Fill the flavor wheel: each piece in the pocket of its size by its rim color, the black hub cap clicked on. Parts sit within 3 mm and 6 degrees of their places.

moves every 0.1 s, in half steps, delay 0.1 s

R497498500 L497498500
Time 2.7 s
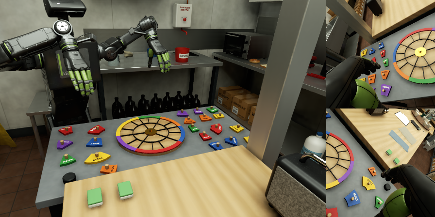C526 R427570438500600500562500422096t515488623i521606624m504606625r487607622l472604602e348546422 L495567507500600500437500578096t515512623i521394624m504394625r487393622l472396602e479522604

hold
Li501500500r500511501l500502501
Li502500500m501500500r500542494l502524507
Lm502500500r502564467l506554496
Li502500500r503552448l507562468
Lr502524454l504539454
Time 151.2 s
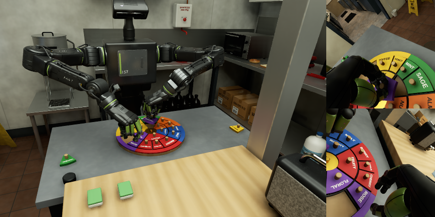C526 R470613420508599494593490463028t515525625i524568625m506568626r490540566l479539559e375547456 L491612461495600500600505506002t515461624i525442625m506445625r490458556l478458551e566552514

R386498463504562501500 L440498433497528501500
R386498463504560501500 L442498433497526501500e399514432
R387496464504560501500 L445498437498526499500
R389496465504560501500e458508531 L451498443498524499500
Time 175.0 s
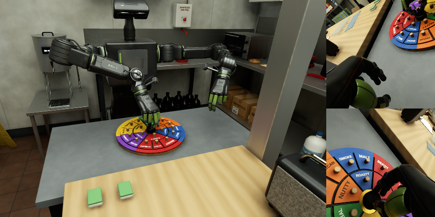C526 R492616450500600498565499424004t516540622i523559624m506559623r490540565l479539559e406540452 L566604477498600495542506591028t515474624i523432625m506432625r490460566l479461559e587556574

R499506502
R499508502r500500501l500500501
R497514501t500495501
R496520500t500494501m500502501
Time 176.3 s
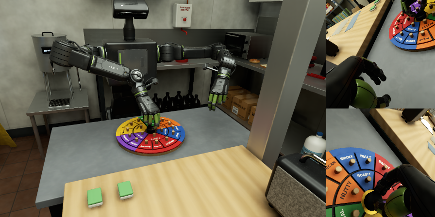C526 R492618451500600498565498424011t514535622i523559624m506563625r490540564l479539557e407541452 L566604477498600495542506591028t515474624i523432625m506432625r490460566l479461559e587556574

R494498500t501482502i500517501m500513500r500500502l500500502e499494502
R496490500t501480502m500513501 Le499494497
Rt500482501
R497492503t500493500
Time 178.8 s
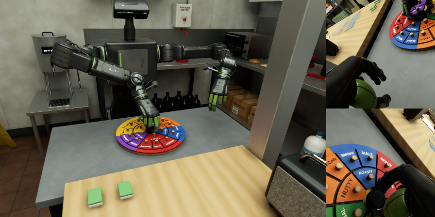C526 R492620450500600498565499424036t515516624i524567626m506568626r490540566l479539559e407542451 L566604476498600495542506591028t515474624i523432625m506432625r490460566l479461559e587555574

Rr500500497
Ri499497499l500500497
Ri499496499m500496499r500500497
Rt500503499i499497499m500497499
R497496501t500501500i500499500m500499500r500500501l500500501
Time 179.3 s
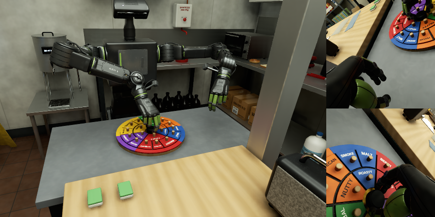C526 R492620450500600498565499424035t515518625i524567626m506568626r490540562l479539556e407542451 L566604476498600495542506591028t515474624i523432625m506432625r490460566l479461559e587555575

Rt500499500i500501500m500501500
R497494501t500497500i500504500m500503500
R497494501t500495500i500505500m500505500
R497492501t500496500
R497486501t500501500i500506500m500506500r500500501l500500501
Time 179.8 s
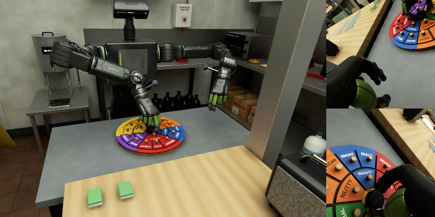C526 R492619450500600498565499424041t515515624i524571626m506571626r490540564l478539557e407542451 L566604477498600495542506591028t515474624i523432625m506432625r490460566l479461559e587555575

R497474501t500504500i500504500m500504499r500500502
R496466500l500500502
R484472496t500503500l501500501e481478506
R467486490e466484504
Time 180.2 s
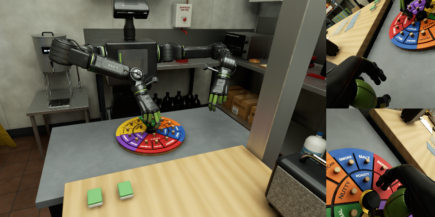C526 R492615450500600498565499424045t515516624i524576626m506576625r490540565l478539559e406539452 L566604476498600495542506591028t515474624i523432625m506432625r490460566l479461559e587555574

R442490478501500498500
R418488467
R403486462499500497500
R397484461e393498530
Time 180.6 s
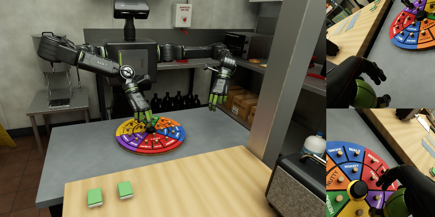C526 R478612445501600498565498424044t516517624i524576626m506576625r490540566l479539559e386538455 L566604476498600495542506591028t515474624i523432625m506432625r490460566l479461559e587556574

R397484461e393498539
R399484462e393508545
R398486459499500497500e401512553
R398484459e402530557
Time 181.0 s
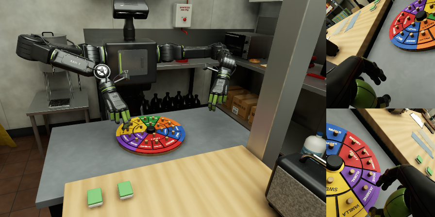C526 R458609437501600497565497424044t516517624i524576626m506576625r490540566l479539559e368539462 L566604477498600495542506591028t515474624i523432625m506432625r490460566l479461559e587556575

R397484461e409542560
R397486461500500500500
R403486462
R413486465498500499500
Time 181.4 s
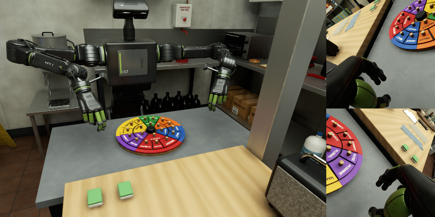C526 R436606428503600497565496424044t516517624i524576626m506576625r490540566l479539559e348546475 L566604476498600495542506591028t515474624i523432625m506432625r490460566l479461559e587556574

R439488475
R464492487
R483496494500498500500
R493496497
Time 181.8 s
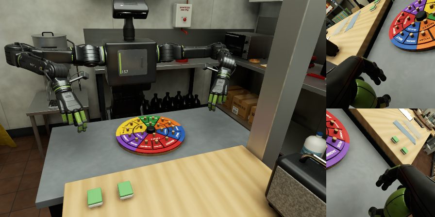C526 R422604422503600496565495424044t515517624i524576626m506576625r490540566l479539559e341551483 L566604476498600495542506591028t515474624i523432625m506432625r490460566l479461559e587556574

R497498501
hold
hold
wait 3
R501496503
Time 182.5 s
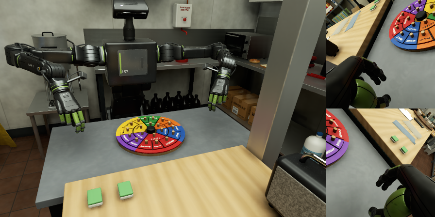C526 R421604422503600496566495425044t515517624i524576626m506576625r490540566l479539559e340551484 L566604476498600495542506591028t515474624i523432625m506432625r490460566l479461559e587556574

hold
hold
hold
hold
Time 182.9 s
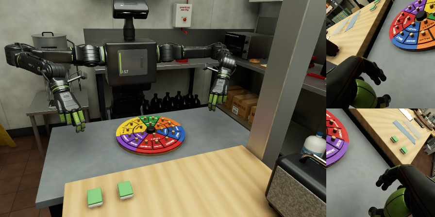C526 R421604422503600496566495425044t515517624i524576626m506576625r490540566l479539559e340551484 L566604476498600495542506591028t515474624i523432625m506432625r490460566l479461559e587556574

hold
hold
hold
hold
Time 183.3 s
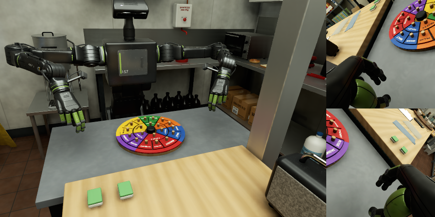C526 R421604422503600496566495425044t515517624i524576626m506576625r490540566l479539559e340551484 L566604476498600495542506591028t515474624i523432625m506432625r490460566l479461559e587556574

hold
hold
hold
hold
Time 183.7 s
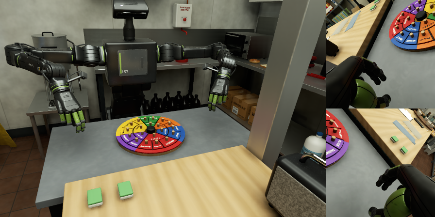C526 R421604422503600496566495425044t515517624i524576626m506576625r490540566l479539559e340551484 L566604476498600495542506591028t515474624i523432625m506432625r490460566l479461559e587556574

done
